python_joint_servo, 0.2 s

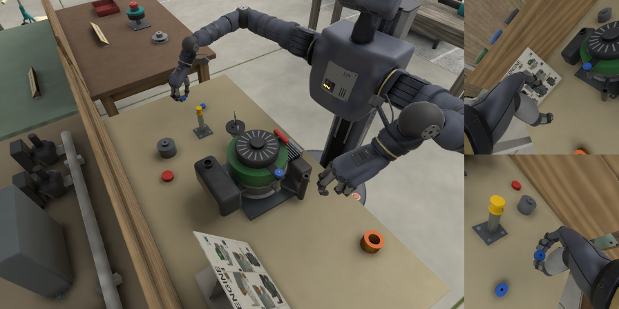R joints 113 87 -115 96 93 -51 -4, 514 -490 869, 0 0 -100, 98 20 0, 21, tips 15 29 124, 23 64 125, 6 66 125, -10 44 56, -22 42 51. L joints 123 67 -95 102 100 -75 13, 520 300 1073, 0 0 -100, -91 42 0, 58, tips 15 -10 125, 24 -83 126, 6 -83 125, -10 -40 66, -22 -39 60. Torso joints 569. Base. Camera 932 450 1639, -37 -53 -76, -78 62 -4
right.servo_j([1.971, 1.520, -2.003, 1.679, 1.624, -0.891, -0.065])
right.gripper.move(0.021)
right.move_thumb(0.015, 0.029, 0.124)
right.move_index(0.023, 0.064, 0.125)
right.move_middle(0.006, 0.066, 0.125)
right.move_ring(-0.010, 0.044, 0.056)
right.move_little(-0.022, 0.042, 0.051)
left.servo_j([2.142, 1.167, -1.658, 1.785, 1.749, -1.314, 0.226])
left.gripper.move(0.058)
left.move_thumb(0.015, -0.010, 0.125)
left.move_index(0.024, -0.083, 0.126)
left.move_middle(0.006, -0.083, 0.125)
left.move_ring(-0.010, -0.040, 0.066)
left.move_little(-0.022, -0.039, 0.060)
torso.move(0.569)
base.move(0.000, 0.000, 0.000)

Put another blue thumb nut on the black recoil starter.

right.servo_j([1.990, 1.502, -1.960, 1.721, 1.673, -0.950, -0.121])
right.gripper.move(0.005)
right.move_thumb(0.015, 0.039, 0.121)
right.move_index(0.022, 0.060, 0.123)
right.move_middle(0.006, 0.060, 0.122)
right.move_ring(-0.010, 0.043, 0.056)
left.servo_j([2.141, 1.168, -1.658, 1.786, 1.749, -1.313, 0.226])
left.move_middle(0.006, -0.084, 0.125)
